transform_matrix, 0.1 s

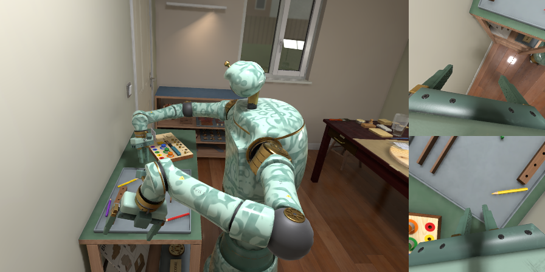R 527 -246 83, -9 26 -96, 70 70 12, 26. L 486 372 221, 42 -9 -90, -90 -16 -41, 105. Base. Camera 367 873 735, -11 -90 -41, -99 10 6
right matrix: -0.710 0.699 -0.091 0.527 0.660 0.704 0.260 -0.246 0.246 0.125 -0.961 0.083; gripper: 0.026
left matrix: 0.108 -0.899 0.423 0.486 -0.983 -0.160 -0.087 0.372 0.146 -0.407 -0.902 0.221; gripper: 0.105
base: 0.000 0.000 0.000

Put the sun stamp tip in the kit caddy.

right matrix: -0.597 0.798 -0.077 0.541 0.752 0.591 0.293 -0.192 0.280 0.118 -0.953 0.083
left matrix: 0.108 -0.900 0.423 0.486 -0.983 -0.160 -0.088 0.372 0.147 -0.407 -0.902 0.220
